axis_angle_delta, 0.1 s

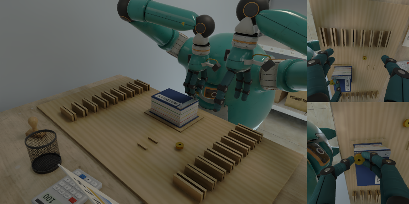R 286 36 125, 0 0 -100, 100 1 0, 16, tips 0 -16 145, 12 17 146, -12 18 146. L 397 224 204, 10 0 -99, 99 1 10, 116, tips 0 67 146, 12 -66 147, -12 -66 147. Base. Camera 962 488 512, -62 -62 -48, -71 70 2

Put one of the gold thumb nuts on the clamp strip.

right position: -0.1 -0.1 -0.1; gripper: 0.2; thumb: 0.0 1.1 -0.4; index: 0.0 -1.0 -0.4; middle: 0.0 -0.8 -0.2
left thumb: 0.0 0.0 0.0; index: 0.0 0.0 0.0
